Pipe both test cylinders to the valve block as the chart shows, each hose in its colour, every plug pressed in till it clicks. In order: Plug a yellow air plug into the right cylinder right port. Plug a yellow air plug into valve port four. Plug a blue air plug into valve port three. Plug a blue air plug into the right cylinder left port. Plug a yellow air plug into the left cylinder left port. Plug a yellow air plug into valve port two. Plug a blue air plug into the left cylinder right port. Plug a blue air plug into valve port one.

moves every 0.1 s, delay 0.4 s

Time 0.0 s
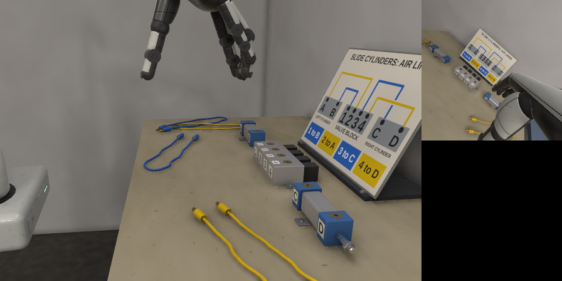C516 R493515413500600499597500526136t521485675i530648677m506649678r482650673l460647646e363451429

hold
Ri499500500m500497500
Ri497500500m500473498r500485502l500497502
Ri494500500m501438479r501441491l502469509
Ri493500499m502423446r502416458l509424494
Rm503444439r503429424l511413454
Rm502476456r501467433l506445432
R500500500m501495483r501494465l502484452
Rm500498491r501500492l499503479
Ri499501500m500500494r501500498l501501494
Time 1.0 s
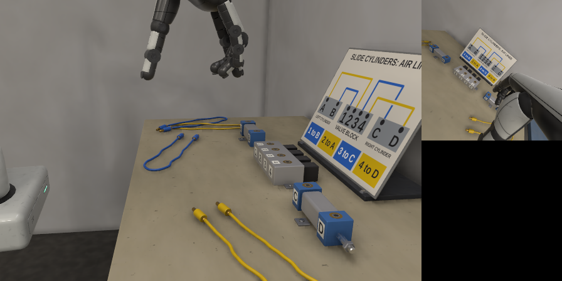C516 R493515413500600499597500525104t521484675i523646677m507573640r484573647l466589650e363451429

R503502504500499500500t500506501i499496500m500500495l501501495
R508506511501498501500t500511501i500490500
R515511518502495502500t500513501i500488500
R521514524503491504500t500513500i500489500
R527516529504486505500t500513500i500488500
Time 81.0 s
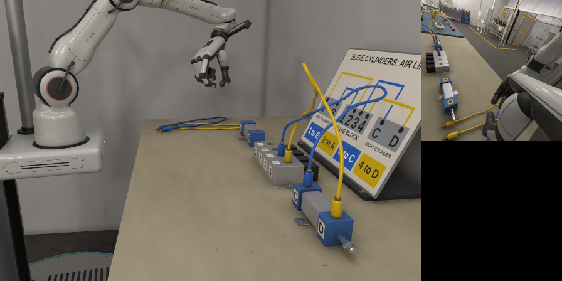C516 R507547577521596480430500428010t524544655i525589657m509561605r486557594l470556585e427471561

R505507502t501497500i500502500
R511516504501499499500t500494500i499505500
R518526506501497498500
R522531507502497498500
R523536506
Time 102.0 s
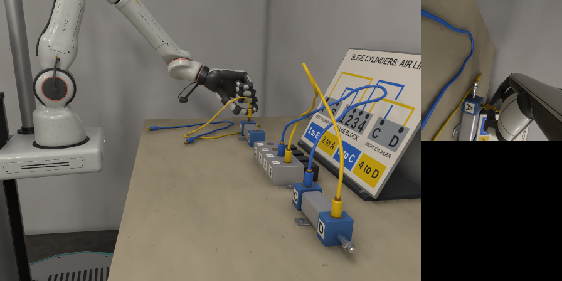C516 R533563548556552435577497564000t525552654i526581657m509564588r485562579l468560572e405455540

R501500499t503519490i504481489
R501501498t503521489i502479487
R501500499t503519490i504481489
R500501499t502515493i503485492m500500499
hold
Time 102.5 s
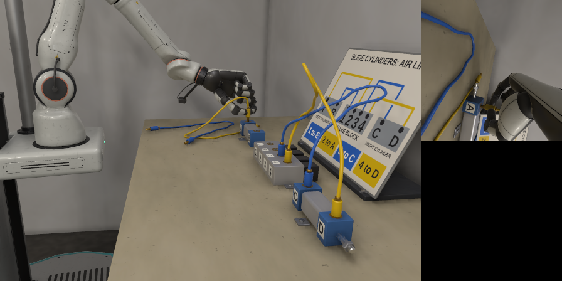C516 R533564548555552435577498564000t524552654i526581656m509564588r485562579l468560572e404455540

Rt503517492i503483491m500500501
Rt503519490i504481489m500500501
Rt503521489i504479488
hold
R500501499
R499502499
R498503499500500501500
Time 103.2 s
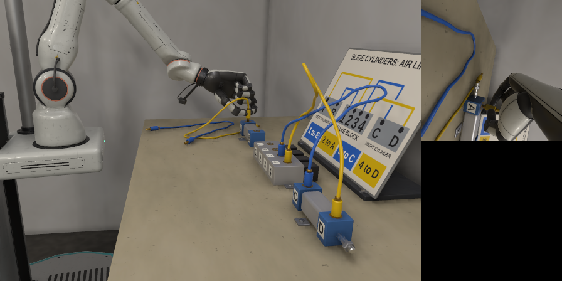C516 R533564548555552435577498564000t524552654i526581656m509564589r485562579l468560572e405455540

R498506499
R498508498
R498508498
R497510498
R497512498t505521488
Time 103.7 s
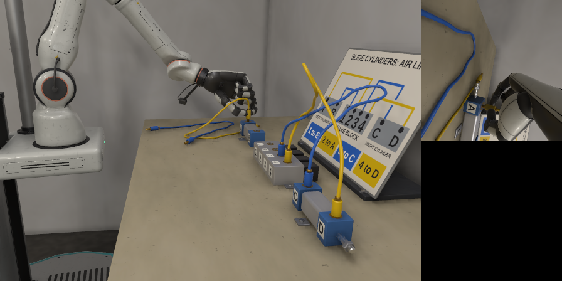C516 R533564548555552435577498564000t524552654i528581657m509564589r485562579l468560572e405455540

R498513498
R498512498
Rt505521489
hold
hold
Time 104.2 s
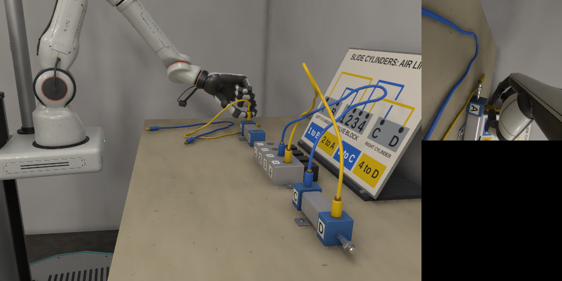C516 R533567548556552435577497564000t522553654i528581657m509564589r485562579l468560572e407456541

R498501499500499501500
R499495500t504516493i501483491
R499494500500500500500t501505498i500494497
R499494500t500499500i501500500l500500501
Rt499499499i501501500l500500501
Rt499498499i501502500l501500500
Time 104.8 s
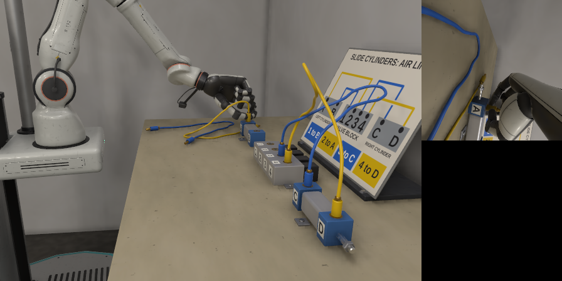C516 R533567548556553436577497564000t522553654i528581657m509564589r485562579l468560572e406455540

Rt499498499i500503500l501500500
Rt500494500i500507499m500499503r500499502l501499501
Rt501494500i498506499m500499508l501497506
Rt502497501m500499508r500497509l501498505
Ri498501500m500500509r500498505l501498508
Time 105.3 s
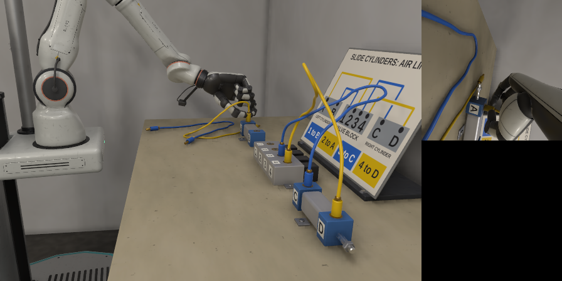C516 R533566548556552436577497564002t522550654i527583657m509564589r485562579l468560572e406455540

Rm500499508r500498509l501500505
Rt501500500m500499507r500499507
Rm500500503r500499506l501500502
Ri500499500m499500502l500499502
hold
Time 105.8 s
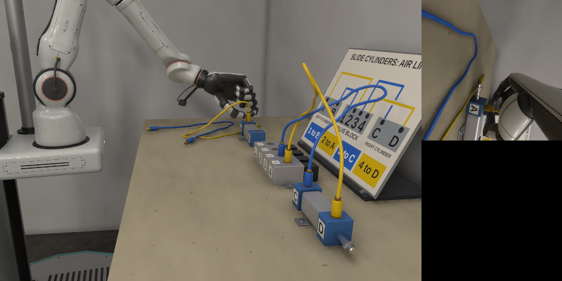C516 R533566548556553436577497564010t523545655i525589656m509563599r485558586l469557579e406455540

R499499501r500500501l501499502
R493498507501499500500m500500501
R487496514503498501500
R484494519508496505500
R485493521512494508500
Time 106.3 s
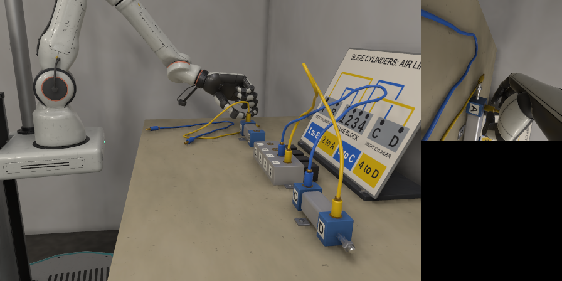C516 R533566548556553436577497564009t524545655i525589657m508562605r486557593l469556583e406455540

R487493522515492511500
R489495523517492513500
R491495525518493515500
R494495526518493516500
R496496524515494514500
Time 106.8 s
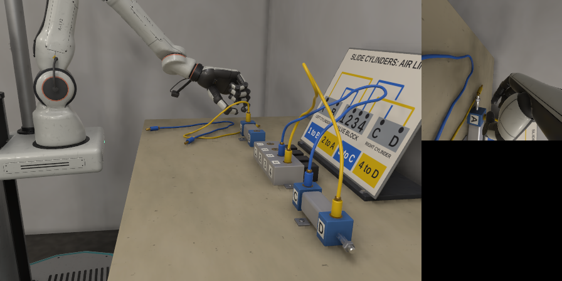C516 R526565558555565447572494569009t524545655i525589657m509562605r486557594l470556584e398453538

R497498520512496513500
R498498520511496514500
R500500521511496516500
R501504523511496517500
R501508521510497517500
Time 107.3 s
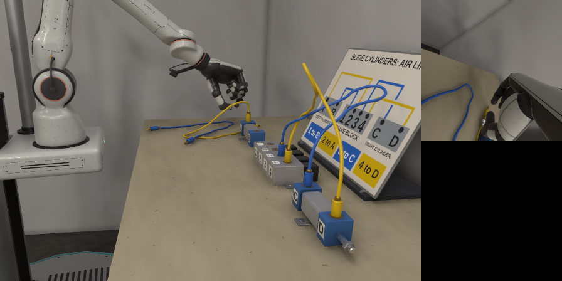C516 R521565574538590478565491576009t524545655i525589657m509562605r486557594l470556584e396452535

R501511517509498515500
R501515513506498511500
R501517510504499508500
R500515506503500505500
R499510502
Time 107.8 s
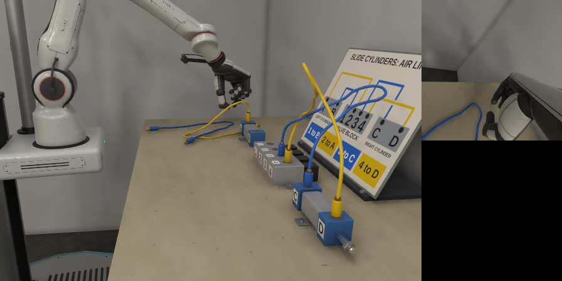C516 R520569586510599496562497578009t524545655i525589657m509562605r486557594l470556584e409456538

R499506500501500501500
R500503499
R500501499500500500500
hold
hold
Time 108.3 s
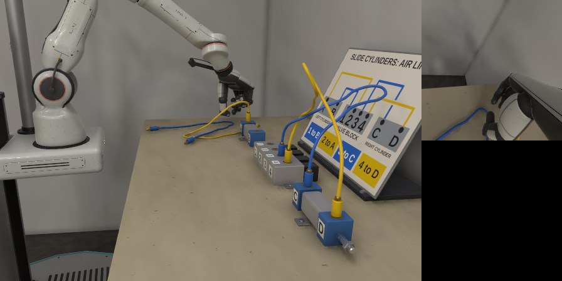C516 R520576590501600500561500579009t524545655i525589657m509562605r486557594l470556584e417459539

hold
R499506501
R498513502
R498514501
R499510500
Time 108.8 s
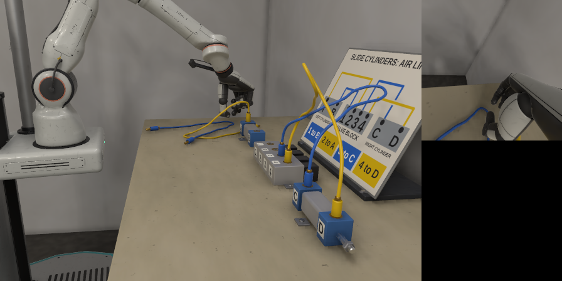C516 R520577590500600500561500579009t524545655i525589657m509562605r486557594l470556584e417459540

R499506499
R498503499
R499501499
hold
hold
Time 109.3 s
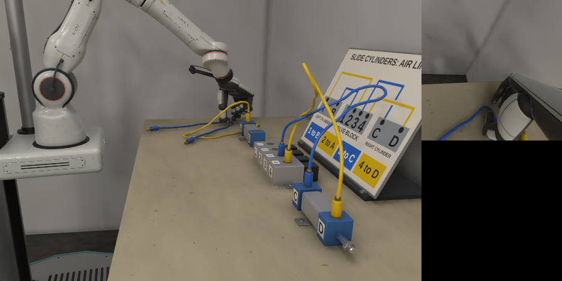C516 R520583590500600500561500579009t524545655i525589657m509562605r486557594l470556584e420461540

Rt500503500i500498501
Rt500505500i500496501
hold
Rt500503500i500495500
Rt500503500i500495500
hold
Rt500503500i500496501
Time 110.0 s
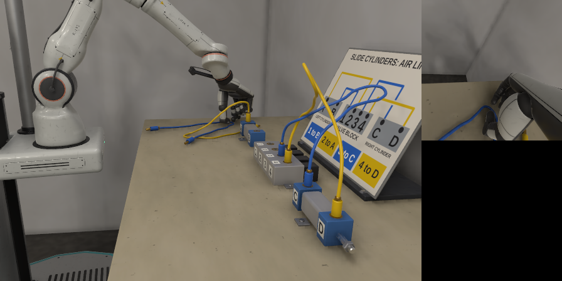C516 R520583590501600500561500579004t524548655i525586656m509562605r486557594l470556584e420461541

Rt500503500i500496501
Rt500504500i500496501
Rt500504500i501495500
Rt500504500i501495500
Rt500504500i501495500
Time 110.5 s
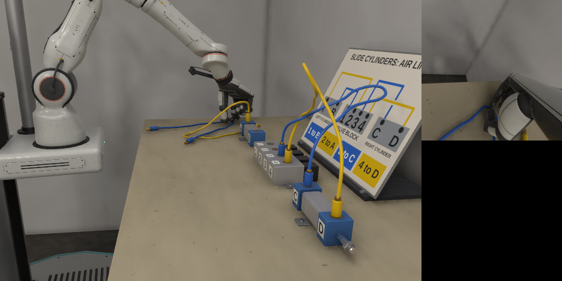C516 R520583590501600500561500579000t524553655i526580657m509562605r486557594l470556584e420461541

Rt500505500i500495500
Rt500504497i500495497r500500499
Rt502513492i502487492m500500496r500500496l500500497
Rt503521487i504480487l501500496
Rt504524486i505478486m500500495r500500496l501501496
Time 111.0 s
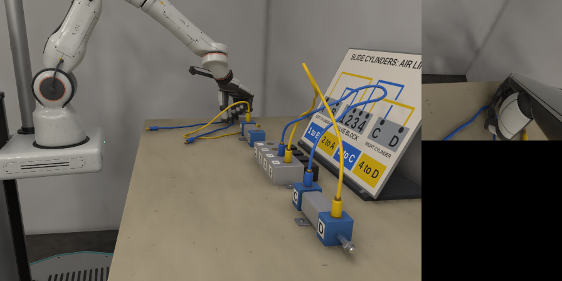C516 R520583590501600500561500579000t524556656i527576658m509562605r486557594l470556584e420461541

Rm500500495r500500496l501501496
Rr500500496
Rm500500496r500501496l501501497
Rm500500496r500501496l500501497
Rm500500496r500501496l500501497
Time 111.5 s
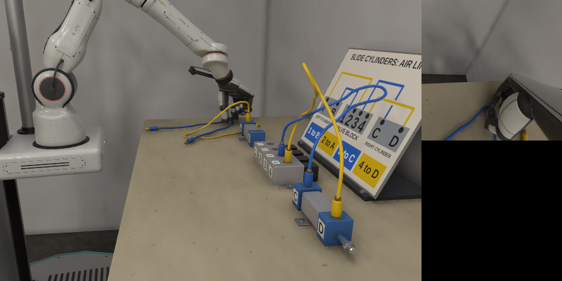C516 R520583590501600500561500579000t524556655i527575657m509562600r486557590l470556580e420461541

Rm500500496r500501496l500501497
Rm500500496r500501497l500501497
Rm500501497r500501497
Rm500501497r499502498
Rm500502498
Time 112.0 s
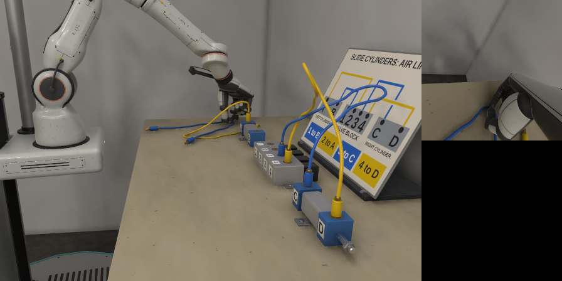C516 R520583590501600500561500579000t524556655i526575657m509562594r486558583l470558575e420461541

R499501500r499502499
R500501503r500502499
R503501507
R507501513
R510501518
R513501522
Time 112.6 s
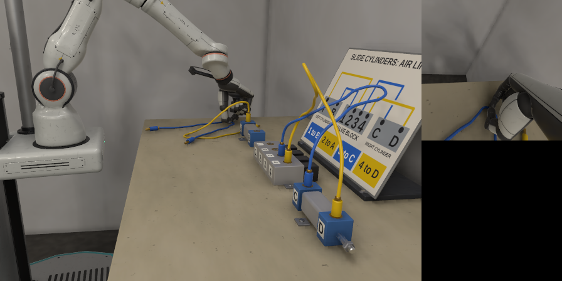C516 R520583591501600500561500579000t524556655i526575657m509564589r485560580l469559572e421461541

R514501524
R515501526
R515501526
R513501523
R510501519
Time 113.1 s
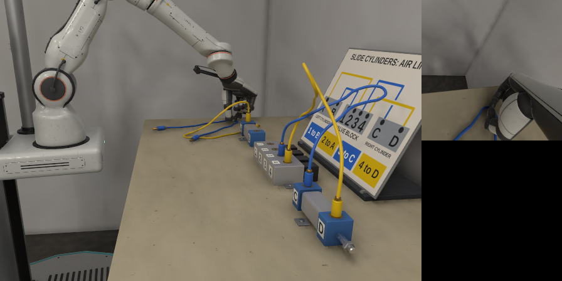C516 R525583599500600500561500579000t524556655i526575657m509564589r486561579l469559572e426465545

R506501513
R504501508
hold
hold
hold
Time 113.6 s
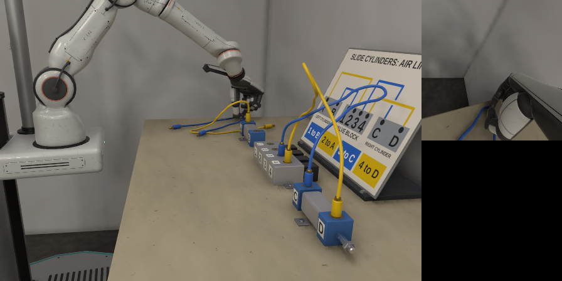C516 R532583611500600499561501579000t524556655i526575657m509564589r486561579l469559572e431469550

R503501500500502499500
R508501501500504500500
R515501502500506500500
R520501502500508500500
R522501502500510499500
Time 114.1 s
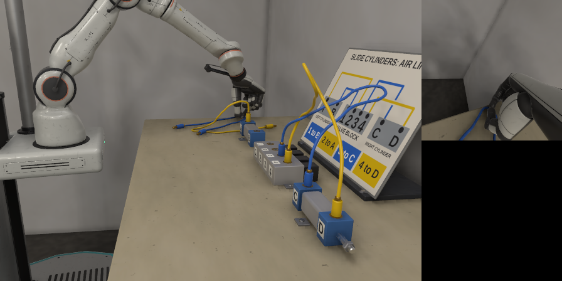C516 R534583613501600500562500579000t524556655i526575657m509564589r486561579l469559572e432470551

R523501502500510499500
R521501502500509499500
R518501501500507499500
R512501501500505499500
R507501500500504499500
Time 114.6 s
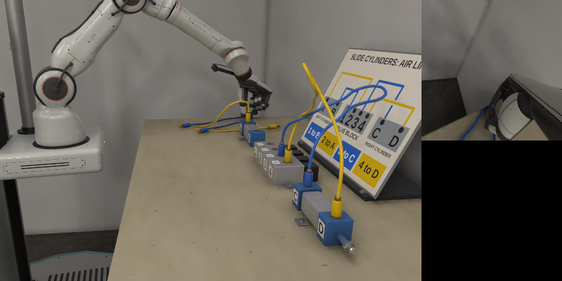C516 R542583614500600500571500571000t524556655i526575657m509564589r486561579l469559572e436474553

R503501500
hold
R500501499
hold
hold
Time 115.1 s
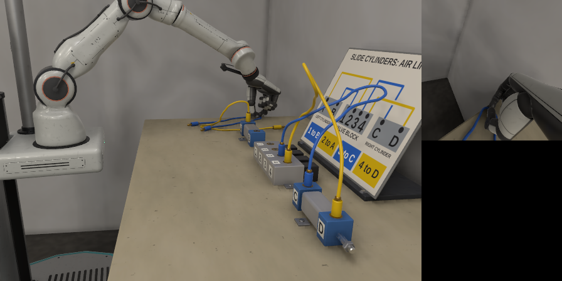C516 R550583615500600500579500562000t524556655i526575657m509564589r486561579l469559572e439478555

R500500499t503515491i503487491m500500503r500499502l501499502
R499498499t501501497i500502497m500498510r500499506l501498504
R499493498t500490499i498512499m500499510r500495510l501497510
R498485497501501499500t500488500i498514500m499499512r500497511l500498506
R495475493504503498500t500488501
R490469488507506497500t500495501i499504501m500499505r500500503l500500503
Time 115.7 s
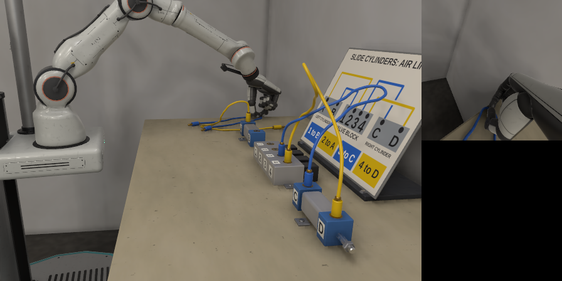C516 R551583615501600500579499561000t524556655i527575657m509564589r486561580l469559573e439478555

R483468480510511496500t500499500m500500502r500500502
R476472473511515495500i500499500
R471479467511517496500m500500501l501500502
R468484464510519497500
R465490463508520498500
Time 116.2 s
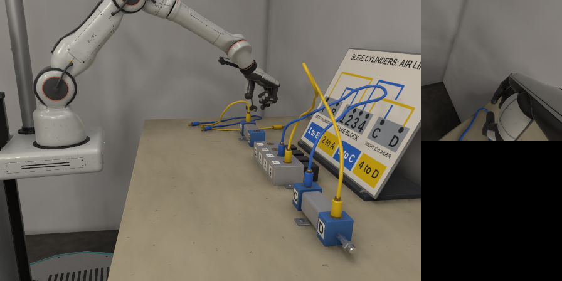C516 R549573612504600506582493557010t525544654i525589657m509562604r486557592l469556581e433471551

R465494465506519498500
R474500474503514499500
R483505482501509501500
R488507486500506502500
R489504487500506502500
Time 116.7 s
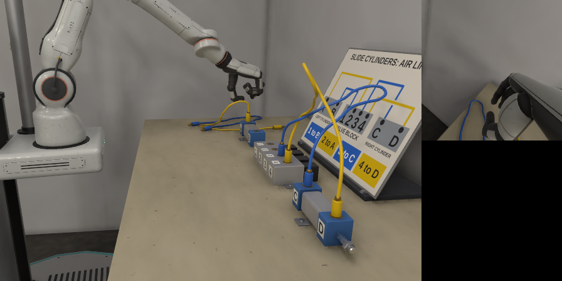C516 R534561597518596522594477524010t524544654i525589657m509562605r486557594l470556585e409456541

R489502488500506501500
R488502489500506501500
R487502487501508501500
R478501479502513502500
R468501470502519503500
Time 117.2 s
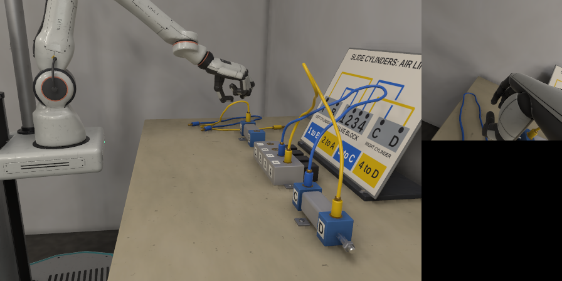C516 R524561587523594523597475503010t524544654i525589657m509562605r486557594l470556585e396452536

R463502465502522504500
R462505464502522506500
R463508465502521507500
R465510467501520509500
R469512471501518509500
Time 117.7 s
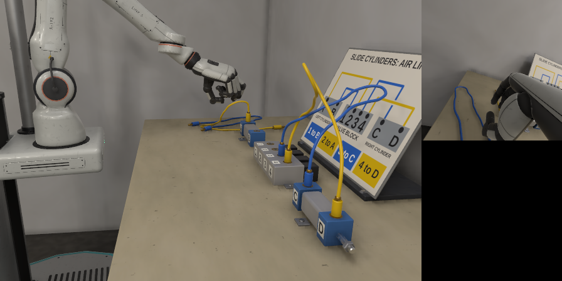C516 R512561575527594520595478477010t525544654i525589657m509562605r486557594l470556585e382451531

R475514475501515509500
R482517480501511508500
R488518485500508506500
R494516491500504505500
R499513495500502503500
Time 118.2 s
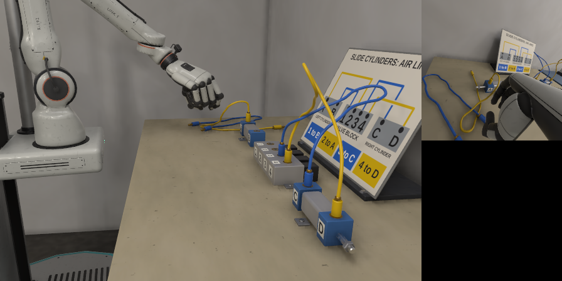C516 R494565559523596516583490445010t525544654i525589657m509562605r486557594l470556585e371451527

R501508498499501502500
R501505499
hold
hold
hold
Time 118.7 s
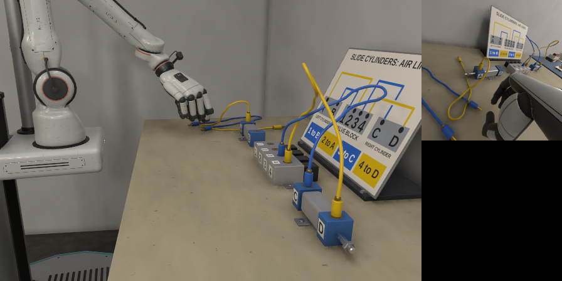C516 R488574552515598515575499434010t525544654i525589657m509562605r486557594l470556585e375451528

R504505504503507497500
R507511509506514494500
R507514511507516493500
R507513510506515494500
R505511507504509496500
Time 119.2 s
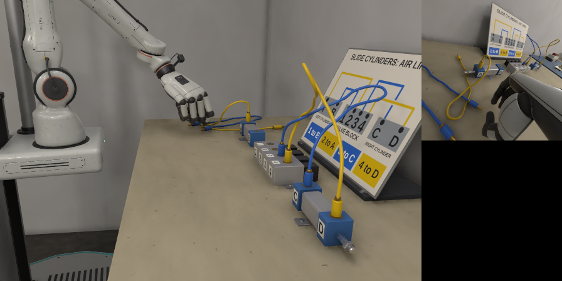C516 R488575551514598515575499434010t525544654i525589657m509562605r486557594l470556585e375451529

R504508504
R502505501500500500500
R500503500
hold
Rt500502500i500497500
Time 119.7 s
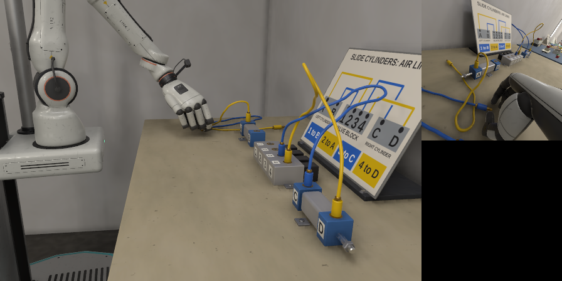C516 R493582557529594519557500418010t525544654i525589657m509562605r486557594l470556585e388451535

Rt500504500i500495500
R500501499
Rt499503500i500495500
Rt499502500i500496500
Rt500502500i501496500
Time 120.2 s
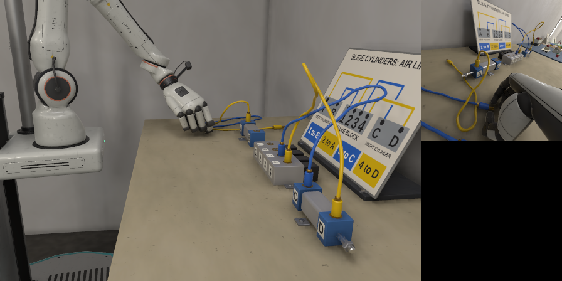C516 R493583557529594519557500418008t525545654i525587656m509562605r486557594l470556585e389451535

Rt500503500i501495500
Rt500503501
Rt500503501i500496501
Rt500502499i500497498
Rt501510495i502490494m500500496r500501497l500500497
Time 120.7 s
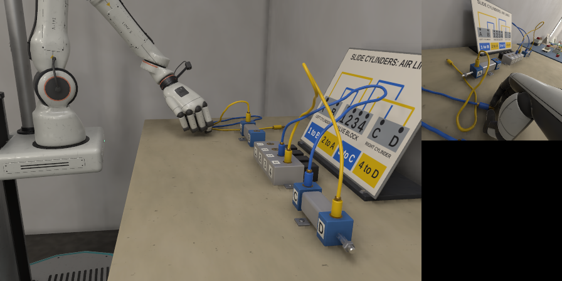C516 R493583557528594519557500418001t525550654i526581656m509562605r486557594l470556585e389451535

Rt502518490i504483489m500499495r500500496l501500496
Rr500500496
Rt502518490m500500495r500500496l501501496
Rt502519490i503486492m500500495r500500496
Rr500500496l501501497
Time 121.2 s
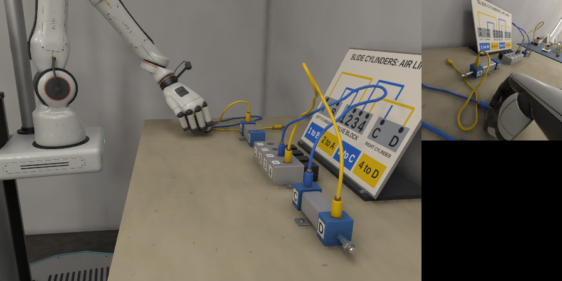C516 R493583557528594519557500418000t525552654i527576655m509562603r486557592l470556583e389451535

Rm500500496r500501496l500501497
Rm500500496r500501496l500501497
hold
Rm500501496r499501496l500501497
hold
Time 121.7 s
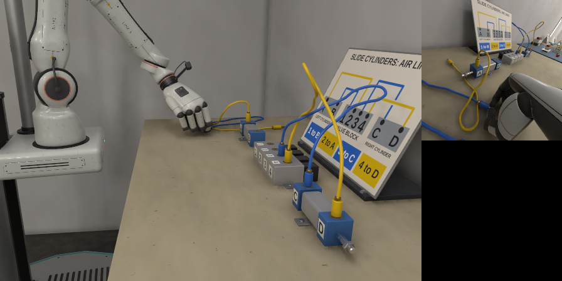C516 R493583557528594519557500418000t525554653i527575654m509561596r486557586l470557578e389451535

hold
R499497500501501498500m500502498r500502499l500501499
R499494499503501496500
R501493498504502495500t501514492i502489493r500502499l500501499
R504494497504503495500t501509495i502492496m500501498r499502498l500501498
